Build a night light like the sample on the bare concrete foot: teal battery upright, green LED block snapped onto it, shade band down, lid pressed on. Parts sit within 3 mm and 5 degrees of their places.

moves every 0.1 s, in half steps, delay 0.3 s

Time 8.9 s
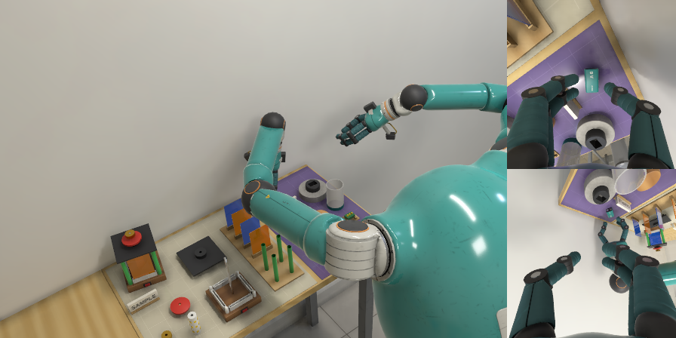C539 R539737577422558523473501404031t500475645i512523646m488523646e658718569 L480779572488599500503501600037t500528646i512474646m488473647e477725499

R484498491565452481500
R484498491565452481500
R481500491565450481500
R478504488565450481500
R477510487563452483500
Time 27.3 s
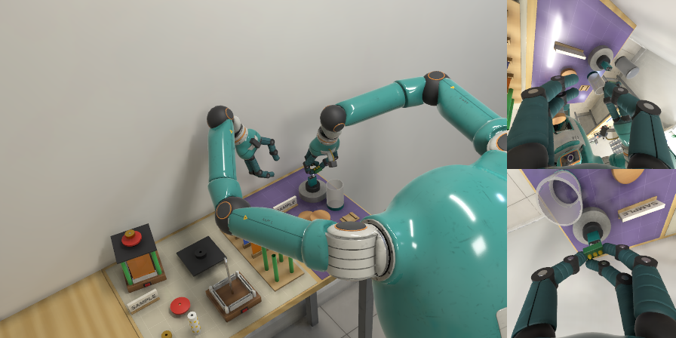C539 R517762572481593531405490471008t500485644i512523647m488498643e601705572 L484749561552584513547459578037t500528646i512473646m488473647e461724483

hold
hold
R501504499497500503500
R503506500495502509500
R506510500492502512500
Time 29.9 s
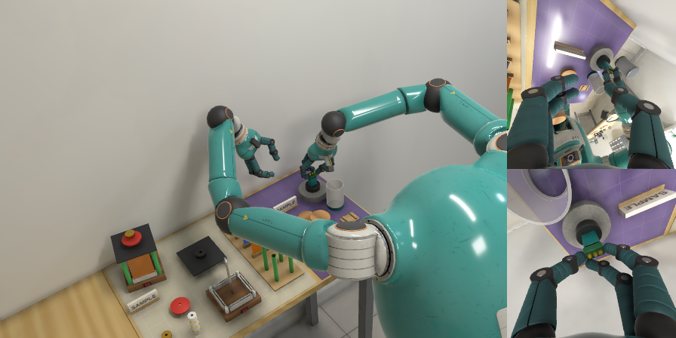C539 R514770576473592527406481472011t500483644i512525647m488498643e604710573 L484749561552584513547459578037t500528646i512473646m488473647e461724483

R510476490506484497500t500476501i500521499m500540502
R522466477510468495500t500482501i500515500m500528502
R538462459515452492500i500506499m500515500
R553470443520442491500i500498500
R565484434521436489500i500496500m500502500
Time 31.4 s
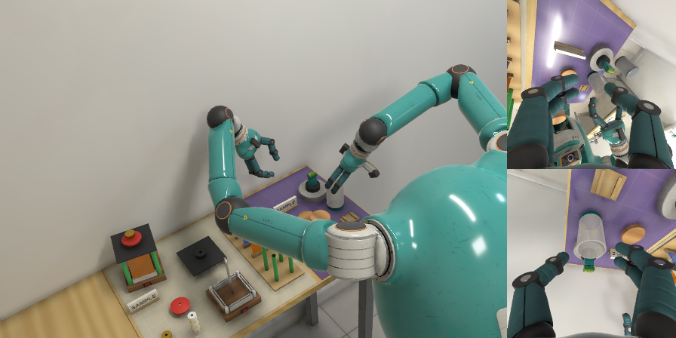C539 R532764557465589528439500421068t500457646i512542647m488542646e619702575 L484749561552584513547459578037t500528646i512473646m488473647e461724483

R492530509
R493526507
R495520506
R496512502
hold
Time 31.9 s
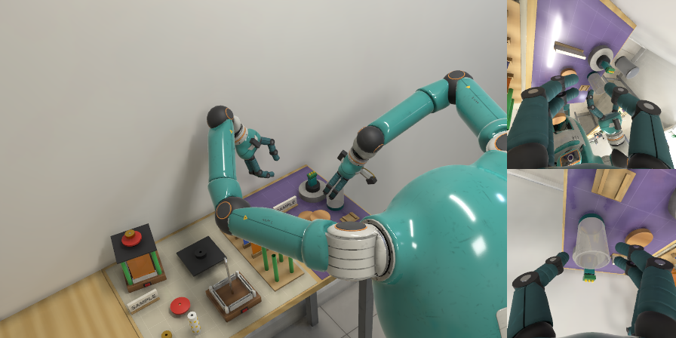C539 R531772558464589528439500421068t500457646i512542647m488542646e618707576 L484749561552584513547459578037t500528646i512473646m488473647e461724483

R500500500
hold
Rt500504500i500496500m500496500
Rt500505500i500495500m500495500
Ri500495500m500495500
Rt500505500i500495500m500495500
Rt500505500i500495500m500495500
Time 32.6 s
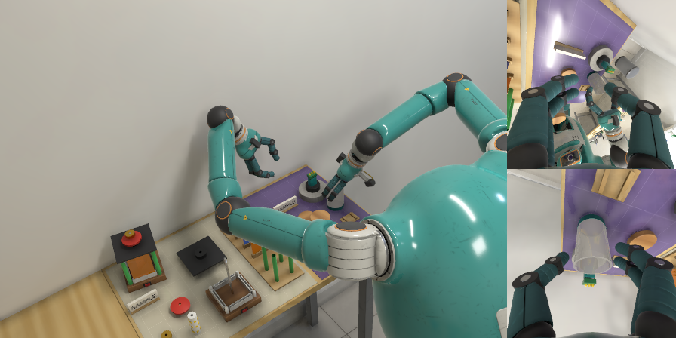C539 R530774559464589528439500421067t500458646i512542647m488541647e617709575 L484749561552584513547459578037t500528646i512473646m488473647e461724483

Rt500505500i500495500m500495500
Rt500505500i500495500m500495500
Rt500505500i500495500m500495500
Rt500501500i500495500m500499500
Rt500504499i500498499m500498499
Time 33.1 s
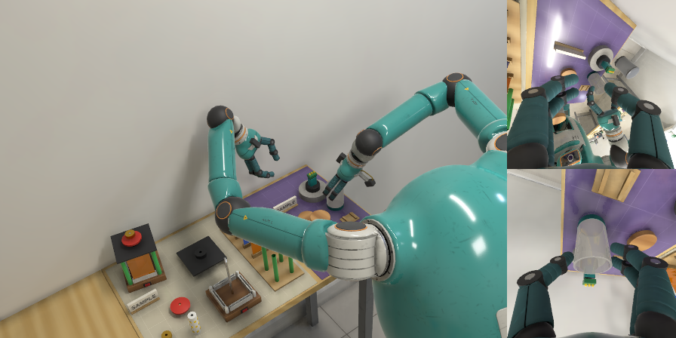C539 R530774559464589528439500421053t500465646i512535647m488535647e617709575 L484749561552584513547459578037t500528646i512473646m488473647e461724483

Rt500509498i500494499m500494499
Rt500514496i500491498m500490498
R500496500t500514496i500490498m500489498
R500478500t500514497i500489498m500489498
R497456503
R495436506500502500500
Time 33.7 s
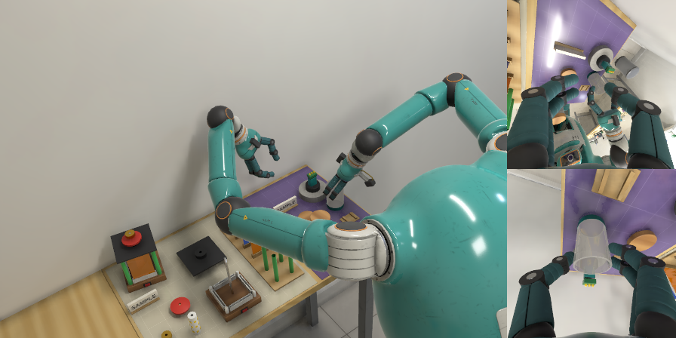C539 R530774559464589528439500421047t500468645i512532647m488532646e617709575 L484749561552584513547459578037t500528646i512473646m488473647e461724483

R489422512
R477412522500504500500
R466412534500508500500
R450432547500508500500e466462490
R441458557500508500500
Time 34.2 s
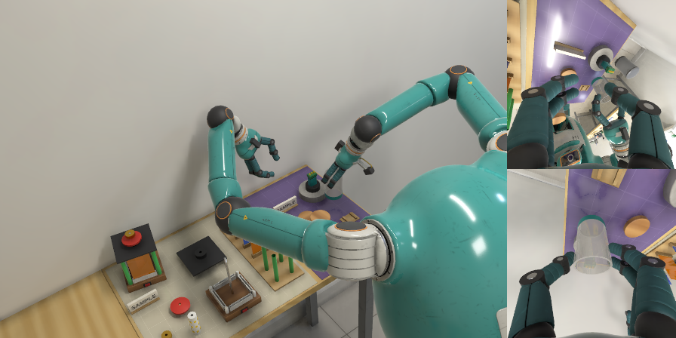C539 R529763560464589528438500422046t500469645i512532647m488532646e617701575 L484749561552584513547459578037t500528646i512473646m488473647e461724483

R448492553500506500500
R462518538
R481520520
hold
hold
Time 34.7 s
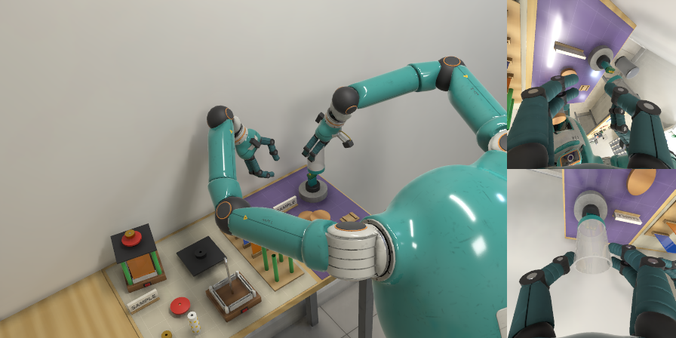C539 R516746572466589530433500426046t500469645i512532647m488532646e609694573 L483749561552584513547459578037t500528646i512473646m488473647e461724483

hold
R500520500
R500542500499500499500
R501550499
R501546499499500499500
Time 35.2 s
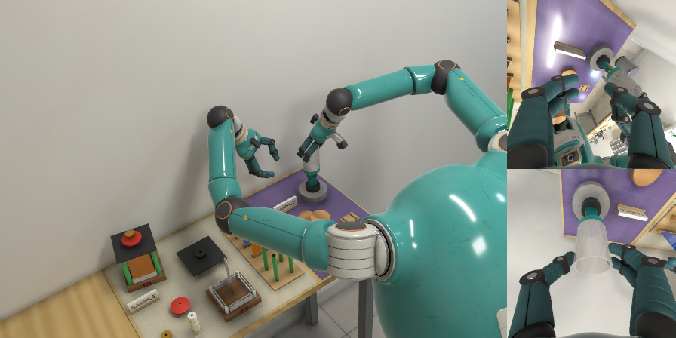C539 R514749574466589530433500426046t500469645i512532647m488532646e607696573 L484749561552584513547459578037t500528646i512473646m488473647e461724483

R500538497
R500532497
R500524500
R500520500
R500518500e499502499
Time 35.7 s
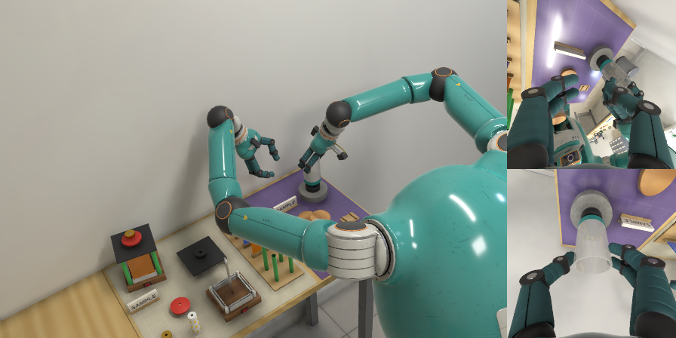C539 R514760574467590529433500426046t500469645i512532647m488532646e606702573 L484749561552584513547459578037t500528646i512473646m488473647e461724483

R500518500
R500516500
R501518499
R500510500
hold
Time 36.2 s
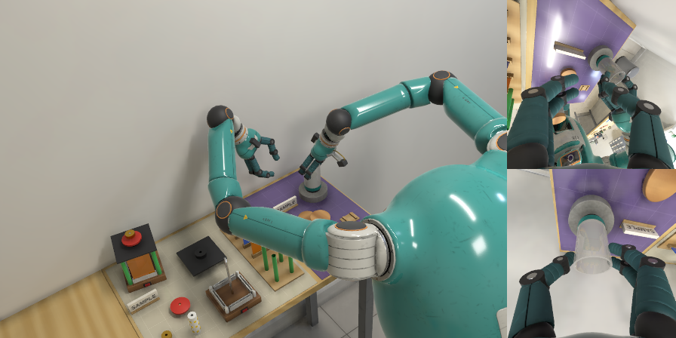C539 R514765574467590530433500426046t500469645i512532647m488532646e606704573 L484749561552584513547459578037t500528646i512473646m488473647e461723483

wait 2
R500502500t500507499i500494499m500494499
Rt500501500i500500501m500500501
R501500499t500499500i500502500m500502500
R501496499t500497500i500503500m500503500
R503484494t500496500i500504500m500504500
R505470486t500491500i500507500m500507500
R508460471t500491500i500508500m500508500
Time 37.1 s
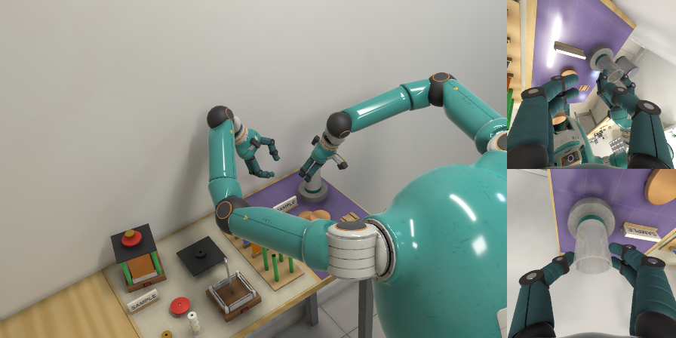C539 R514768574467590530433500426049t500467646i512533647m488533647e606706573 L484749561552584513547459578037t500528646i512473646m488473647e461724483

R504458455m500506500
R495474432497498497500
R486498416496496493500
R482524411493494490500
R478544419493494490500
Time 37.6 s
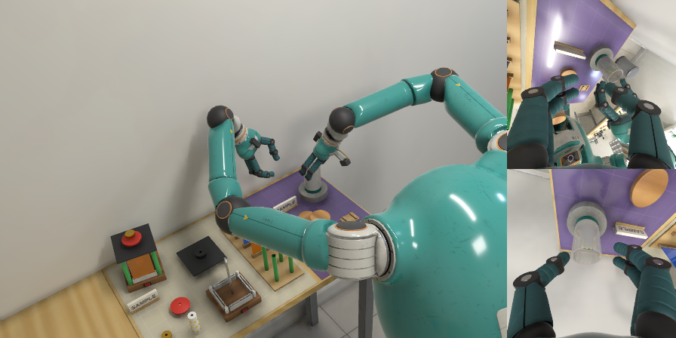C539 R515760568467590530433500426066t500458646i512541647m488541647e606701573 L484749561552584513547459578037t500528646i512473646m488473647e461724483

R478560433493494490500e446528479
R479568450491494492500e456532480
R482564469494494495500
R488552486496496496500
R494530495
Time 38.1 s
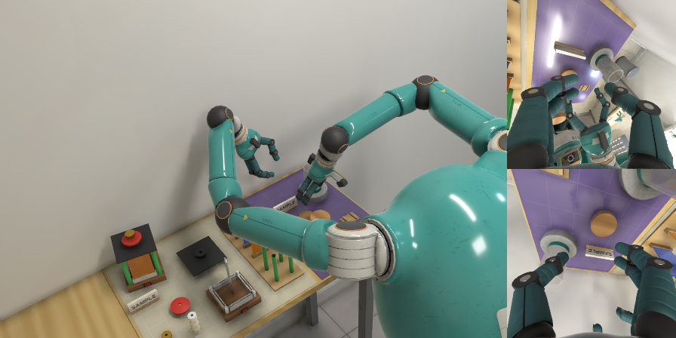C539 R511767546473594523437501423068t500457646i512542647m488542647e592705568 L484749561552584513547459578037t500528646i512473646m488473647e461724483

R499510499
hold
hold
R497520503
R495540506
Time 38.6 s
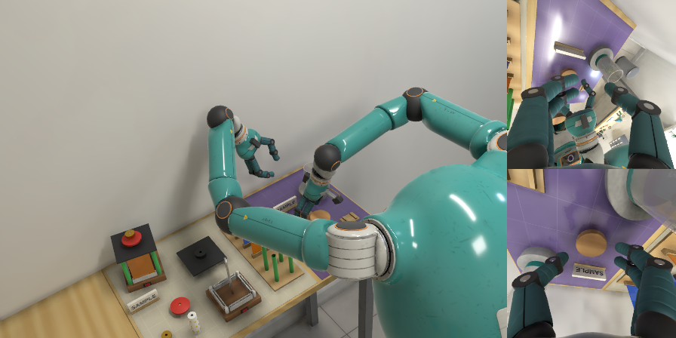C539 R508778542476595519439500421068t500457646i512542647m488542647e588711566 L484749561552584513547459578037t500528646i512473646m488473647e461724483

R495542506
R495530506
R496516502
hold
R500500500501500501500
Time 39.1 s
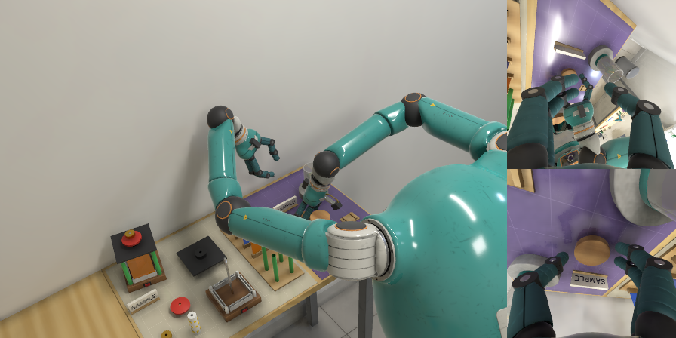C539 R507785543476595519439500421068t500457646i512542647m488542647e587715565 L484749561552584513547459578037t500528646i512473646m488473647e461724483

hold
hold
Rt500504500i500496500m500496500
Rt500505500i500495500m500495500
hold
Rt500505500i500495500m500495500
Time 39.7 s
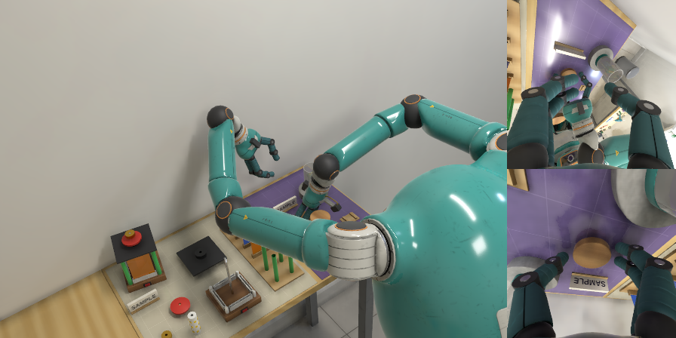C539 R507787543475595519439500421068t500457646i512542647m488542647e587716565 L484749561552584513547459578037t500528646i512473646m488473647e461724483

Rt500505500i500495500m500495500
Rt500505500i500495500m500495500
Rt500505500i500494500m500495500
Rt500505500i500494500m500495500
Rt500500499i500499500m500495500
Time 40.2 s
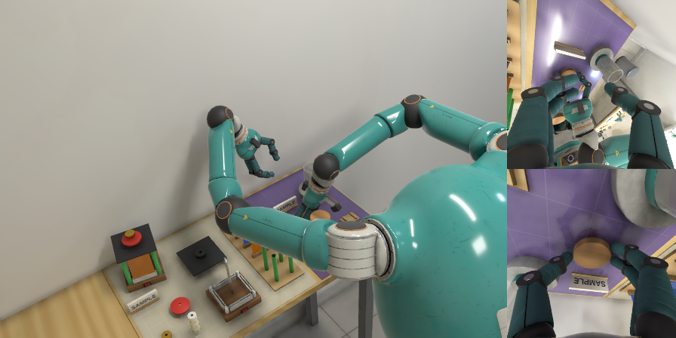C539 R507787543475595519439500421054t500464646i512535647m488535647e587716565 L484749561552584513547459578037t500528646i512473646m488473647e461724483

Rt500506499i500496499m500496499
Rt500516496i500488497m500489497
Rt500526492i500481495m500483495
R500498500t500528491i500479495m500481495
R499482501i500478494m500480495
R500462503
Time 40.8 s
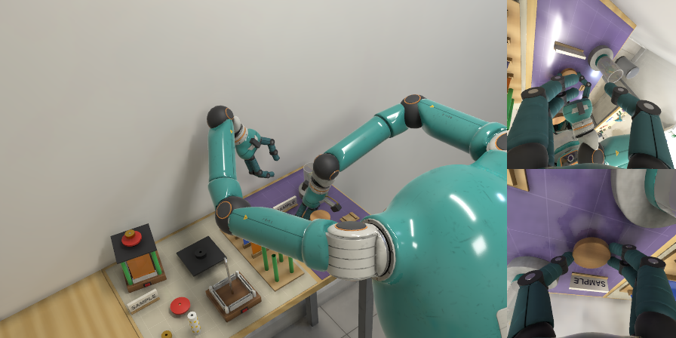C539 R507787543475595519439500421048t500467646i512532647m488531647e587716565 L484749561552584513547459578037t500528646i512473646m488473647e461724483

R502446507
R502434513500502500500
R504422523500504500500
R507414531500504500500e517446511
R511418544499504499500e523446511
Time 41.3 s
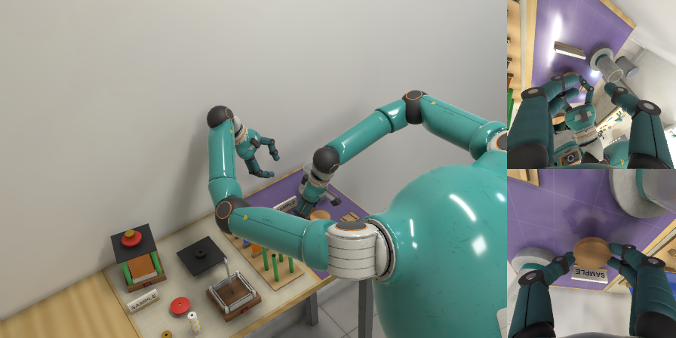C539 R507779544475595519439500421046t500468645i512532647m488531646e588712566 L484749561552584513547459578037t500528646i512473646m488473647e461724483

R513424556499506499500
R513432570500506500500
R517450579500506500500
R519474581500506500500
R519500579501504499500
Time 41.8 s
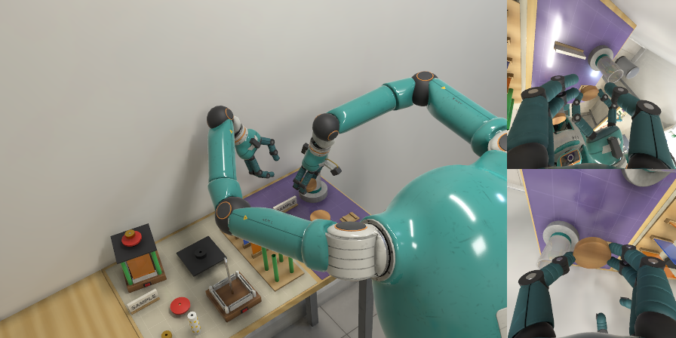C539 R509758554476595520436500423046t500468645i512532647m488531646e593700569 L483749561552584513547459578037t500528646i512473646m488473647e461724483

R514526555
R507538531
R500528511
hold
hold
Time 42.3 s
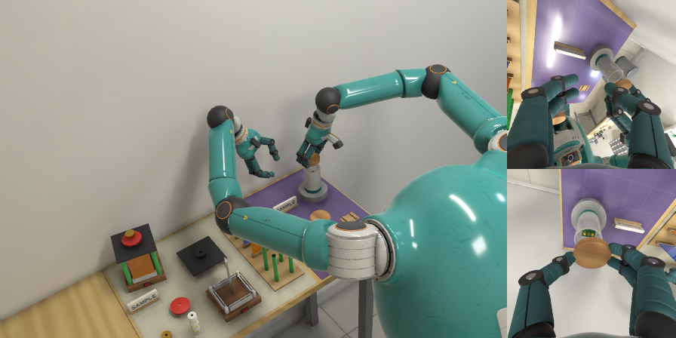C539 R514754573477595521433500426046t500468645i512532647m488531646e601699572 L484749561552584513547459578037t500528646i512473646m488473647e461724483

R501500499
hold
R500504500497500500500
R500510497496500499500
R498512496494500497500
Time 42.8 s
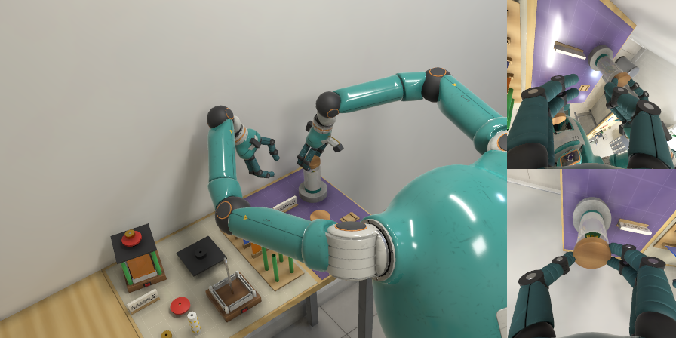C539 R514757575477595521433500426046t500468645i512532647m488531646e602701572 L484749561552584513547459578037t500528646i512473646m488473647e461724483

R499512499497500497500
R500512500
R501512501
R500512500
R500510500
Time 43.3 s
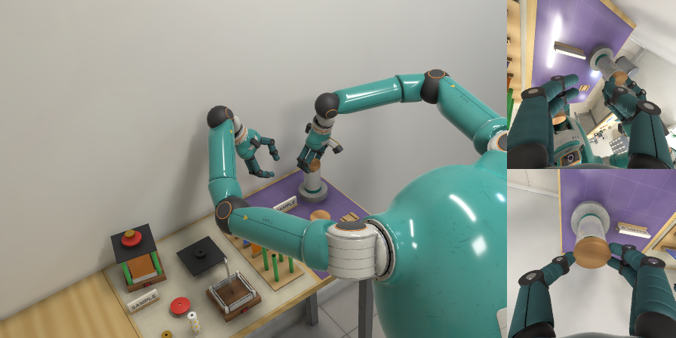C539 R514759574478596518433499426046t500468645i512532647m488531646e601702572 L484749561552584513547459578037t500528646i512473646m488473647e461724483

R500514500
R500520500
R501522499
R501520499
hold
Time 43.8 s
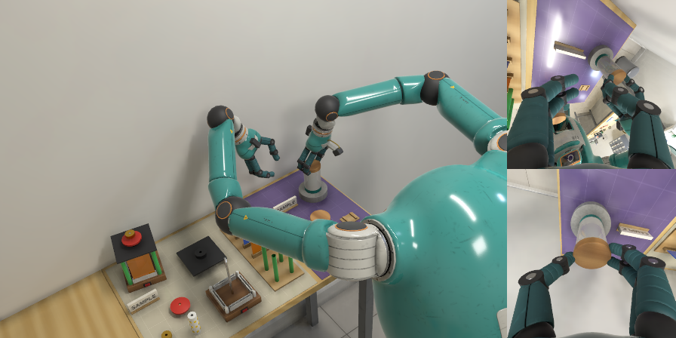C539 R514761574478596519433499426046t500468645i512532647m488531646e601703572 L484749561552584513547459578037t500528646i512473646m488473647e461724483

R500502500499500499500
L499500501
hold
R500502500
hold
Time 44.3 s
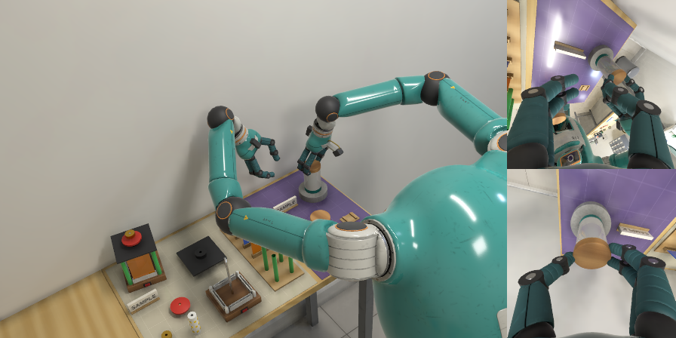C539 R514761574478596519433499426046t500468645i512532646m488531646e601703572 L484750561552584513547459578037t500528646i512473646m488473647e461724483

hold
R501502499t500515497i500488498m500489498
Rt500501500i500499500m500499500
R500500500t500499500i500501500m500501500
R501496499t500498500i500502500m500502500
R503484497t500497500i500503500m500503500
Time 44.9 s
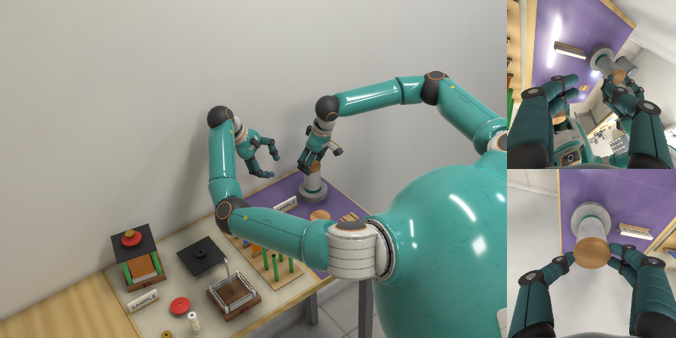C539 R514761574478596518433499426047t500468645i512532647m488531646e601703572 L484749561552584513547459578037t500528646i512473646m488473647e461724483

R503470497t500493500i500507500m500507500
R507456496t500485500i500515500m500515500
R510444493t500483500i500517500m500518500
R508432491
R508428491
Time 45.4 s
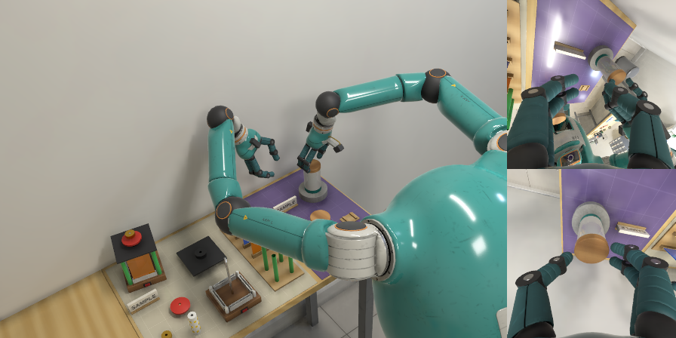C539 R514757574478596518433499426058t500462645i512537647m488536647e602702572 L484749561552584513547459578037t500528646i512473646m488473647e461724483

R508436491
R508450494
R504470498
hold
hold
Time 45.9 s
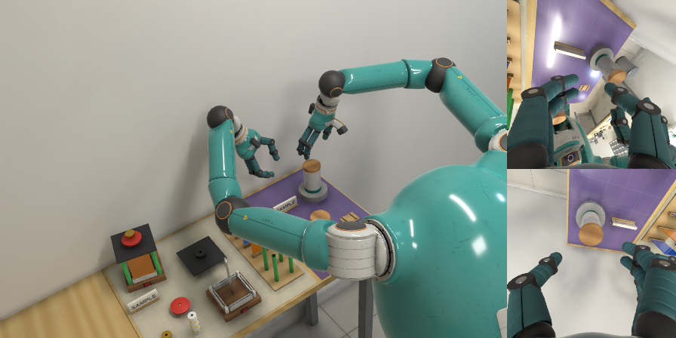C539 R517739571478596518433499426088t500447645i512552647m488552647e603693572 L484749561552584513547459578037t500528646i512473646m488473647e461724483

hold
hold
hold
hold
hold
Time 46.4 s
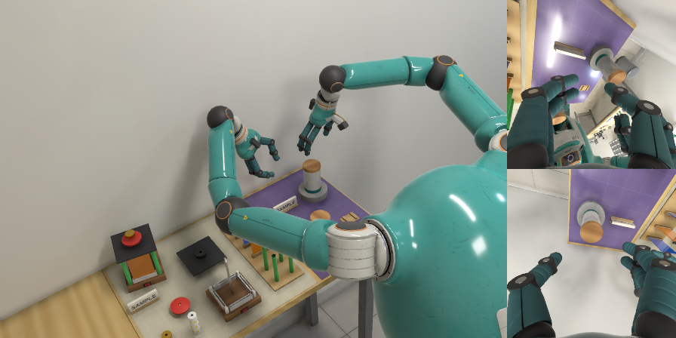C539 R517737571478596518433499426089t500447645i512552647m488552647e604692571 L484749561552584513547459578037t500528646i512473646m488473647e461724483

hold
hold
hold
hold
hold
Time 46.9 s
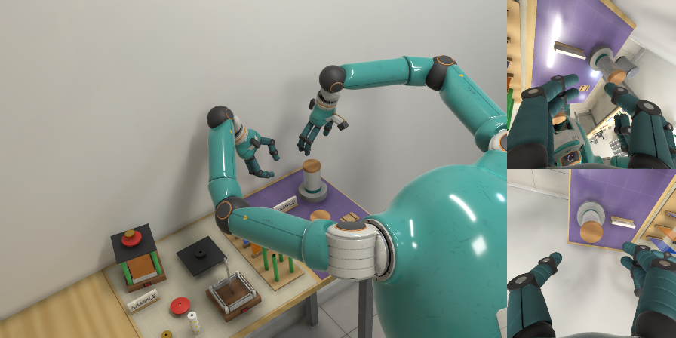C539 R517737571478596518433499426089t500447645i512552647m488552647e604691571 L484749561552584513547459578037t500528646i512473646m488473647e461724483

done
